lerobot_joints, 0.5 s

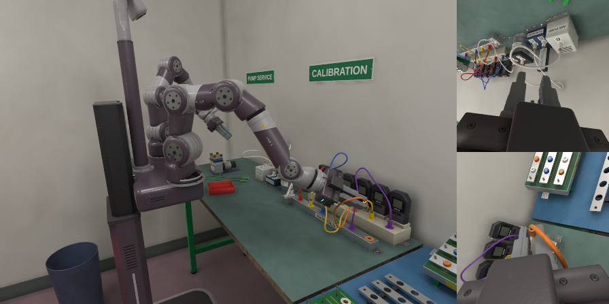R joints 45 4 71 73 -19 -33 53, 469 -545 187, 74 -50 -45, -66 -45 -60, 12. L joints 33 0 25 121 -108 -47 -132, 416 231 264, 54 -48 -69, 67 74 0, 23. Torso joints 711. Base. Camera -150 -1025 533, 40 88 -25, 91 -42 -5
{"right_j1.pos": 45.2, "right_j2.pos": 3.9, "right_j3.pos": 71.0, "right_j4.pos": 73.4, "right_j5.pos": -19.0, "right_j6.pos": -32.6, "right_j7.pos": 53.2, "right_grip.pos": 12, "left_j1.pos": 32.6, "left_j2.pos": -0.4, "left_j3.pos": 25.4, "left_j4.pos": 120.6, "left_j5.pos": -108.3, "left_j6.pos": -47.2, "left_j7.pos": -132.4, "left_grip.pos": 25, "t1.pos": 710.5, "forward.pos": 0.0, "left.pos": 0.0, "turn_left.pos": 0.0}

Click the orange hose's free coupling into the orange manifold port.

{"right_j1.pos": 47.1, "right_j2.pos": 9.3, "right_j3.pos": 62.3, "right_j4.pos": 73.2, "right_j5.pos": -50.9, "right_j6.pos": -28.1, "right_j7.pos": 47.5, "right_grip.pos": 0, "left_j1.pos": 32.6, "left_j2.pos": -0.4, "left_j3.pos": 25.4, "left_j4.pos": 120.6, "left_j5.pos": -108.3, "left_j6.pos": -47.2, "left_j7.pos": -132.4, "left_grip.pos": 25, "t1.pos": 710.5, "forward.pos": -0.1, "left.pos": -0.2, "turn_left.pos": 0.0}
